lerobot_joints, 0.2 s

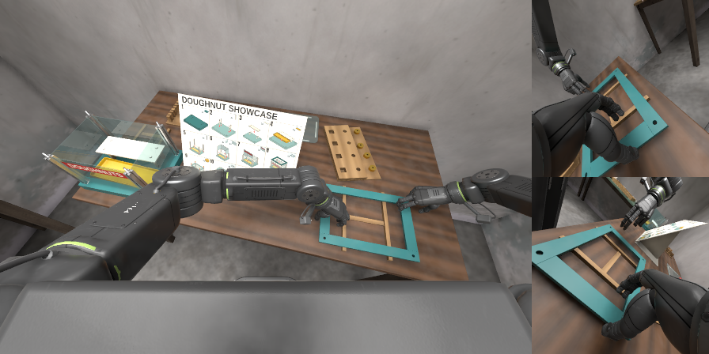R joints 66 75 -112 65 151 -58 -122, 376 -486 47, 0 0 -100, 20 98 0, 53, tips 13 7 105, 20 72 105, 5 72 105, -9 34 56, -18 33 50. L joints 54 1 -92 86 64 -50 -18, 329 -196 72, 0 1 -100, 18 98 1, 53, tips 12 -6 105, 20 -72 105, 5 -72 105, -9 -34 56, -18 -32 50. Torso joints 792. Base. Head 0 58. Camera 122 -4 667, 52 0 -85, 0 -100 0
{"right_j1.pos": 66.4, "right_j2.pos": 74.9, "right_j3.pos": -112.5, "right_j4.pos": 65.4, "right_j5.pos": 151.2, "right_j6.pos": -58.1, "right_j7.pos": -121.9, "right_grip.pos": 65, "right_thumb_x.pos": 12.8, "right_thumb_y.pos": 6.6, "right_thumb_z.pos": 104.8, "right_index_x.pos": 20.1, "right_index_y.pos": 72.0, "right_index_z.pos": 105.5, "right_middle_x.pos": 4.9, "right_middle_y.pos": 71.8, "right_middle_z.pos": 105.4, "right_ring_x.pos": -8.6, "right_ring_y.pos": 33.6, "right_ring_z.pos": 55.6, "right_little_x.pos": -18.2, "right_little_y.pos": 33.2, "right_little_z.pos": 49.8, "left_j1.pos": 53.6, "left_j2.pos": 0.9, "left_j3.pos": -91.6, "left_j4.pos": 85.6, "left_j5.pos": 64.3, "left_j6.pos": -50.1, "left_j7.pos": -17.6, "left_grip.pos": 66, "left_thumb_x.pos": 12.5, "left_thumb_y.pos": -6.4, "left_thumb_z.pos": 104.6, "left_index_x.pos": 19.6, "left_index_y.pos": -72.1, "left_index_z.pos": 105.2, "left_middle_x.pos": 5.1, "left_middle_y.pos": -71.9, "left_middle_z.pos": 105.3, "left_ring_x.pos": -8.7, "left_ring_y.pos": -34.1, "left_ring_z.pos": 55.7, "left_little_x.pos": -17.9, "left_little_y.pos": -32.4, "left_little_z.pos": 49.7, "t1.pos": 792.3, "forward.pos": 0.0, "left.pos": 0.0, "turn_left.pos": 0.0, "pan.pos": 0.0, "tilt.pos": 58.3}

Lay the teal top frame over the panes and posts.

{"right_j1.pos": 66.5, "right_j2.pos": 74.9, "right_j3.pos": -112.5, "right_j4.pos": 65.4, "right_j5.pos": 151.2, "right_j6.pos": -58.1, "right_j7.pos": -121.8, "right_grip.pos": 66, "right_thumb_x.pos": 12.9, "right_thumb_y.pos": 7.0, "right_thumb_z.pos": 104.7, "right_index_x.pos": 20.1, "right_index_y.pos": 71.6, "right_index_z.pos": 105.4, "right_middle_x.pos": 4.9, "right_middle_y.pos": 72.0, "right_middle_z.pos": 105.4, "right_ring_x.pos": -8.7, "right_ring_y.pos": 33.6, "right_ring_z.pos": 55.6, "right_little_x.pos": -17.5, "right_little_y.pos": 33.3, "right_little_z.pos": 49.0, "left_j1.pos": 51.7, "left_j2.pos": -0.4, "left_j3.pos": -92.7, "left_j4.pos": 80.9, "left_j5.pos": 65.6, "left_j6.pos": -47.3, "left_j7.pos": -23.0, "left_grip.pos": 66, "left_thumb_x.pos": 12.6, "left_thumb_y.pos": -6.9, "left_thumb_z.pos": 104.5, "left_index_x.pos": 19.6, "left_index_y.pos": -72.1, "left_index_z.pos": 105.2, "left_middle_x.pos": 5.1, "left_middle_y.pos": -71.8, "left_middle_z.pos": 105.3, "left_ring_x.pos": -8.7, "left_ring_y.pos": -34.0, "left_ring_z.pos": 55.0, "left_little_x.pos": -17.2, "left_little_y.pos": -32.5, "left_little_z.pos": 48.9, "t1.pos": 792.3, "forward.pos": 0.1, "left.pos": 0.0, "turn_left.pos": 0.0, "pan.pos": 0.0, "tilt.pos": 58.3}
